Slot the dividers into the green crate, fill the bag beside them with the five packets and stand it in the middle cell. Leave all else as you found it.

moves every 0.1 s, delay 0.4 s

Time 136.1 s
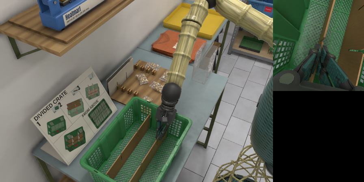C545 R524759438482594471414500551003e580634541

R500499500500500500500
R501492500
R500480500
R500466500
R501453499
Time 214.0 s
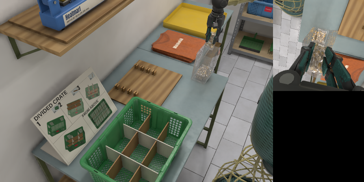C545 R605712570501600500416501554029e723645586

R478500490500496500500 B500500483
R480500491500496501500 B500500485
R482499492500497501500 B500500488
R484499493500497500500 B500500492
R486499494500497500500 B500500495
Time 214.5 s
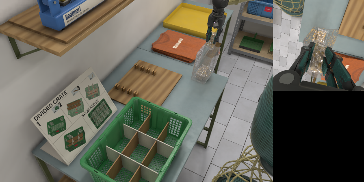C545 R605712570501600500416501554029e723637584

R489500495
R492500496500499500500
R494499498
R496499499
R498500498501499501500
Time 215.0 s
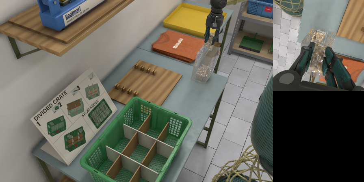C545 R602712569500600500415500552029e720635583

hold
R500499499500500500500
hold
hold
R500500500
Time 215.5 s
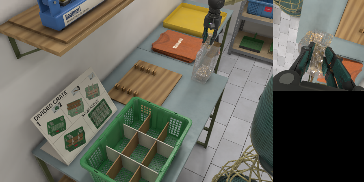C545 R599712568500600500414500551029e717634583

R500501499
R501510499
R501522500
R501533500
R500540500
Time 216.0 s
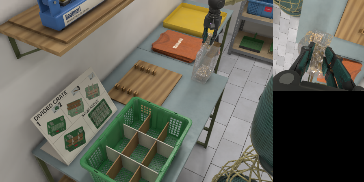C545 R599712567500600500414500551029e717634583

R499542499
R498541497
R498539496e489515505
R498536495e490515505
R498529496e491512504
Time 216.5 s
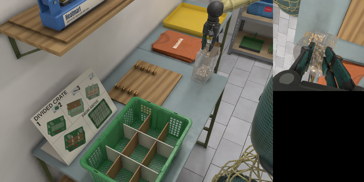C545 R600728568500600500414500551029e714639586

R498520496
R499510497
R500503499500500500520
hold
hold
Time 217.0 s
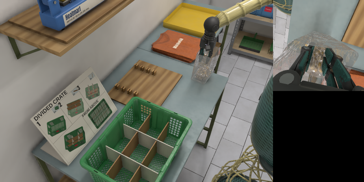C545 R599746566500600500414500551029e709645588

hold
hold
hold
hold
hold
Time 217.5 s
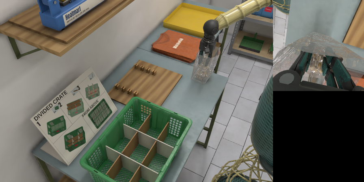C545 R599749565500600500414500551034e708646588

hold
hold
R500498499
R500488500
R501475501
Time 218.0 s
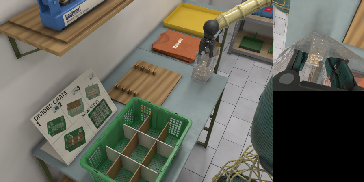C545 R599749565500600500414500551049e708646588

R502462502
R502454503500500500503
R503454505499500500503
R504461506497499501511e520495495
R505475507492500505500
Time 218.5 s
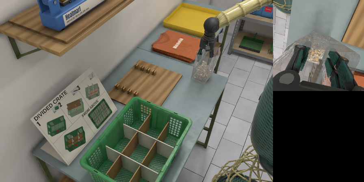C545 R599742566500600500414500551049e711642587

R506489508487500507513
R508497509485500508500
R508499509484500509514
R508498509484500509500
R508497509485500509513
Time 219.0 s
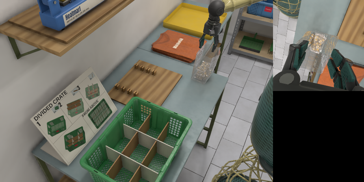C545 R601723568496600494414499551063e720640584

R508497509485500509500
R508497510484500509514
R508498509484500509500
R507498508486500509500
R505498505491500505500
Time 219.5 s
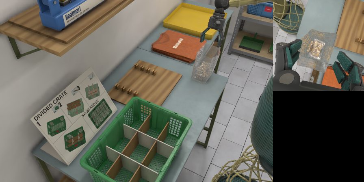C545 R606721574479591464414500551100e737652582

hold
hold
hold
R503510505
R507522511
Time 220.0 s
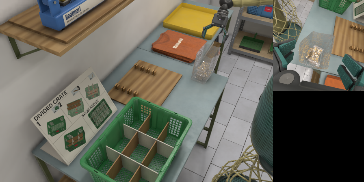C545 R610720579468577444414500550112e743658580

R508531512
R506535510
R502531503
R497525495
R494517488
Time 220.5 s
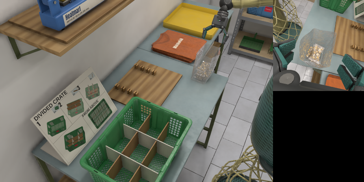C545 R611726582468577444414500551112e743660580

R491510484
R489504482501500501500
R488501480
R488500479
R489500480
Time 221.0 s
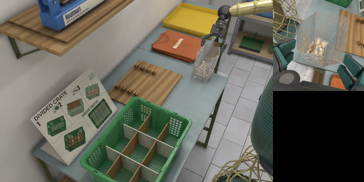C545 R611740581468576444414501550112e741662581

R493500488
hold
R500499499
R500499499500500500490
R499500499500500500490
